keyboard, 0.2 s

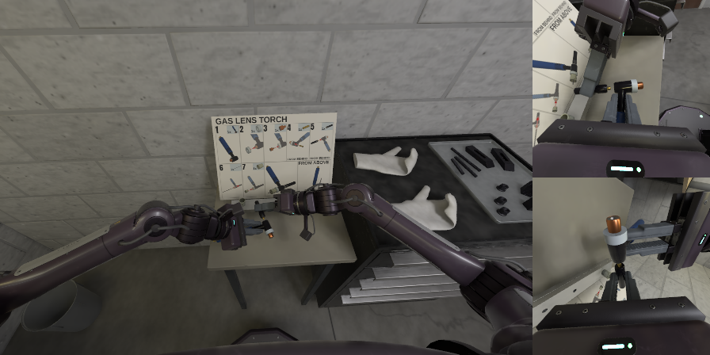R -18 552 357, -87 45 18, -49 -80 -36, 13. L -27 564 297, 67 67 32, 23 22 -95, 13. Base. Camera 652, 0 75 66, 100 0 0

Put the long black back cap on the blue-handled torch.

R> d1 s1 x13 L> x12
